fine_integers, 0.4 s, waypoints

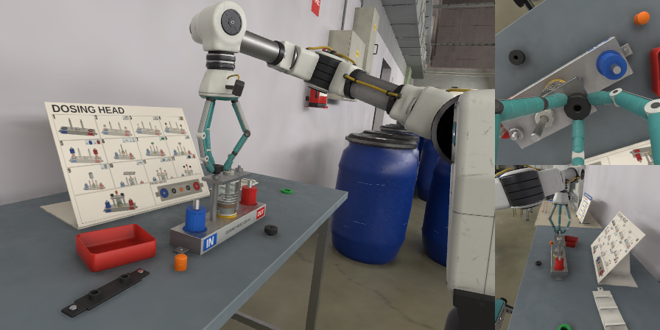R 524 -3 163, 0 -5 -100, 85 52 -2, 26, tips 0 -20 198, 18 9 199, -15 10 199. Base. Camera 113 584 308, 48 -85 -19, -86 -51 9
52359,-300,16263,15249,27139,-660,2597,0,-1989,19839,1787,900,19918,-1527,999,19879,0,0,0

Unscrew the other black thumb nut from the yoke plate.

52339,-330,16255,10298,29489,-771,1104,0,-851,19502,62,-122,19317,55,390,19294,-3,-12,0
